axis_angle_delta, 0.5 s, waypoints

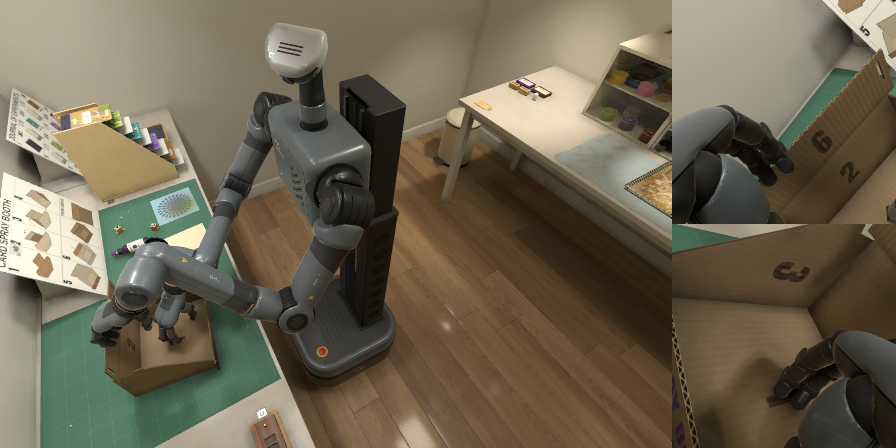R 538 83 821, -4 -3 -100, 82 57 -5, 51, tips 17 13 123, 27 81 125, 6 80 125, -13 40 66. L 602 162 1031, 1 -1 -100, -94 35 -1, 50, tips 17 -14 124, 27 -80 124, 6 -80 124, -16 -81 121. Base. Camera 341 702 1786, -29 -59 -75, -89 46 -2

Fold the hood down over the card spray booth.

right position: -0.3 -0.2 -0.9; rotation: -0.68 0.73 0.10 1.8; gripper: 4.8; thumb: 0.0 0.0 0.0; index: -0.1 -0.6 -0.1; middle: 0.0 0.1 0.0; ring: 0.0 0.0 -0.1
left position: 5.4 -0.3 0.2; rotation: 0.23 0.15 0.96 0.5; gripper: 5.0; thumb: 0.0 0.0 0.0; index: 0.0 0.0 0.0; middle: 0.0 -0.1 0.1; ring: 0.0 0.0 0.0
base: 0.0 0.0 0.0
